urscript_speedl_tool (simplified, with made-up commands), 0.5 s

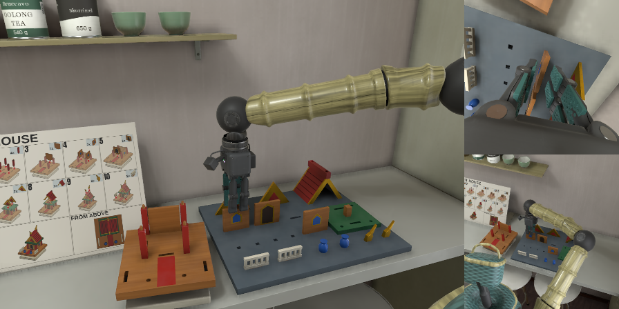R 2 436 788, 0 100 0, -31 0 95, 27. Camera 535, -1 36 93, 100 2 0

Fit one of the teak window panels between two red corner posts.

speedl(in_tool([0.001, -0.001, 0.053, 0.01, 0.00, 0.02]), a=5)
rq_move(194)
